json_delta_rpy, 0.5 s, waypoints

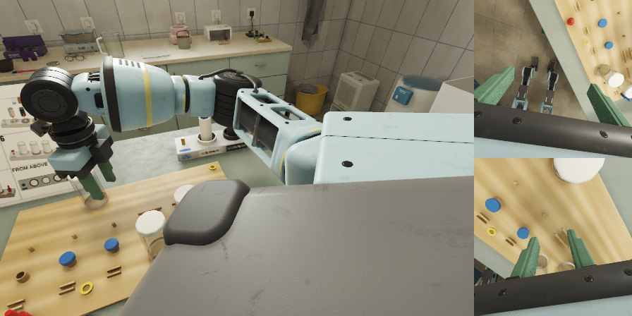R 520 -310 132, -2 0 -100, 27 -96 0, 42. L 431 -34 318, 0 0 -100, 0 -100 0, 110. Base. Head -70 40. Camera 130 -80 501, 26 -72 -64, -94 -34 0

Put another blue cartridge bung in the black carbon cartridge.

{"right": {"position": {"x": 23.6, "y": 127.2, "z": -47.7}, "rotation": {"roll": 0.2, "pitch": -0.5, "yaw": 0.0}}, "left": {"position": {"x": 0.1, "y": 0.1, "z": -0.1}}, "base": {"forward": -0.1, "left": 0.2, "turn_left": 0.0}, "head": {"pan": 0.1, "tilt": 0.0}}
